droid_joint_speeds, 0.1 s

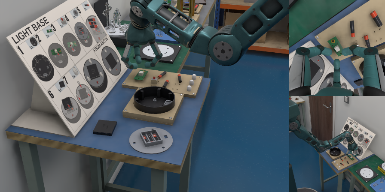R joints 30 30 84 -29 -85 -137, 487 -299 871, 0 0 -100, -20 98 0, 29, tips 0 -23 137, 20 11 137, -20 11 137. Torso joints 671. Base. Camera 485 824 1424, -1 -86 -51, -100 1 0

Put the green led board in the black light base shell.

[0.01, -0.05, -0.04, 0.04, 0.13, -0.03, 0.81, 0.000, 0.000, 0.000, 0.000, 0.000, 0.000, 0.000, 0.000, 0.000, 0.000, 0.000, 0.000, 0.00]
